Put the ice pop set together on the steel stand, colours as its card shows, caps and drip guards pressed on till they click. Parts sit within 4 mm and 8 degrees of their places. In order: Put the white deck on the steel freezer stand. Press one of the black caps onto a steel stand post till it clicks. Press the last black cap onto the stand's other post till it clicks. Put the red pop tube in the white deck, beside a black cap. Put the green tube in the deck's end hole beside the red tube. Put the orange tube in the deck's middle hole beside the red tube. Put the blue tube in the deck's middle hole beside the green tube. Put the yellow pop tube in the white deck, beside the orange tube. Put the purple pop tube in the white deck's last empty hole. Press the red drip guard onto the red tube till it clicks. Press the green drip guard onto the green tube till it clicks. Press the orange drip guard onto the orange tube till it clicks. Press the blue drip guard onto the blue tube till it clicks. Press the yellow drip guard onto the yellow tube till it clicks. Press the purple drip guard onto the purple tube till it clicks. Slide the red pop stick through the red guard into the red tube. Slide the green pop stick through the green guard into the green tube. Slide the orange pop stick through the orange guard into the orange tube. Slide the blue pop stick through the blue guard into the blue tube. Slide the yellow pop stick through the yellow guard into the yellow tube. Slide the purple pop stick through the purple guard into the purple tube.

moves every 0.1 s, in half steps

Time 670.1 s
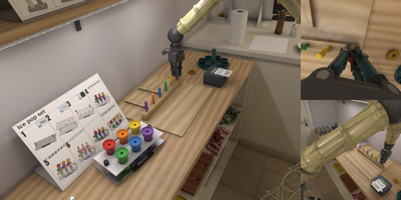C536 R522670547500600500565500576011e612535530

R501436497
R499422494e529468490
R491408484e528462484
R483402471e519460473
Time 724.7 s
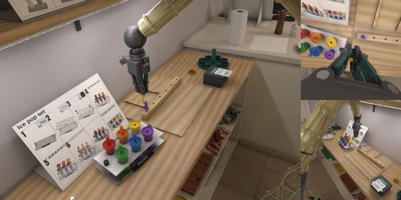C536 R476638454501600500565499576008e579519469

R462512418e465522451
R470516432e470520460
R477514451e477516472
R484516468e483514482
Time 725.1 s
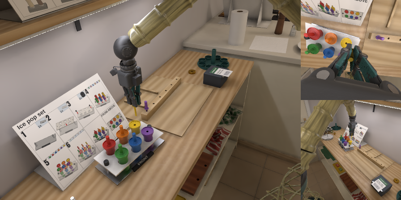C536 R469641439501600500565500576008e572524460

R491516480e489512488
R496514489e493508492
R497510495e496506498
R499508498e497504499
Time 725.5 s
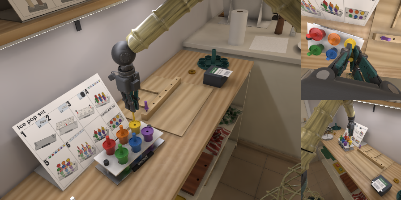C536 R467644436500600500565500576008e570526458

R499506498e498502501
hold
hold
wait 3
R501500502
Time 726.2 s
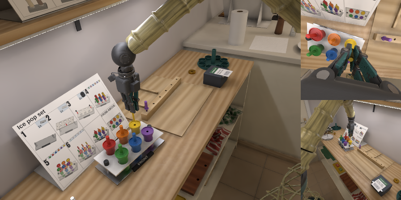C536 R467645436500600500565500576008e569526458

hold
R503500501
hold
hold
hold
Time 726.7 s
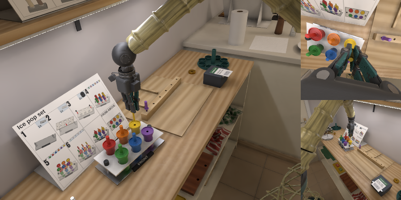C536 R468645436500600500565500576008e569526458

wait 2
R499502498
R499506498501498502500
R498508497
R500508496
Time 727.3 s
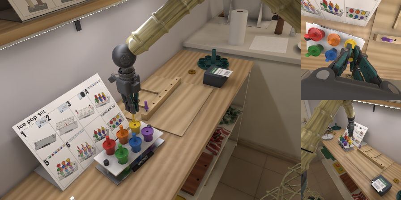C536 R467646436500600500565500576008e569526458

R500510496
R499510498
R500510500
R500510500
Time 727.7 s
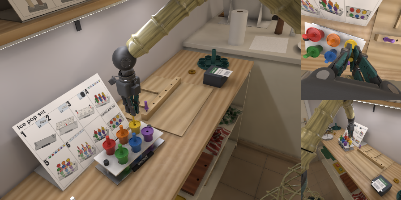C536 R467649435500600500565500576008e568527457

R502510499
R502510499
R500510500
R500510500
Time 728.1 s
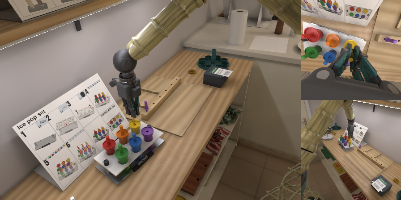C536 R467651435499600500565500576008e567528457

R499510498
R501510497
R502510499
R500512500
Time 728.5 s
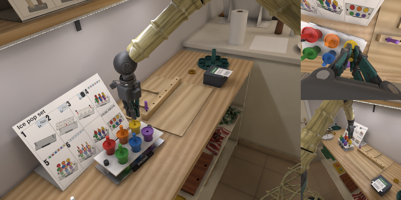C536 R467653435500600500565500576008e567529457

R500512500
R500510500
R500508500
R500510500
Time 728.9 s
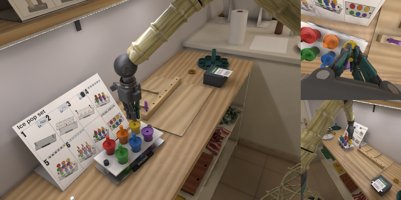C536 R467656435500600500565500576008e566531457

R500510500
R500510500
R500510500
R500510500
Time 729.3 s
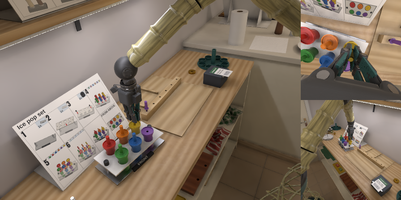C536 R467658435500600500565500576008e565532456

R500510500
R500510500
R500510500
R502510499
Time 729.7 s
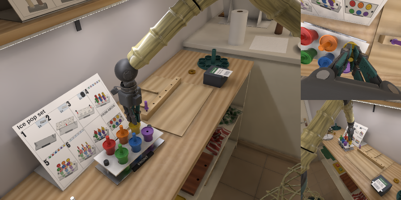C536 R467660435500600500565500576008e564533456

R502512499
R500512500
R500510500
R500508500
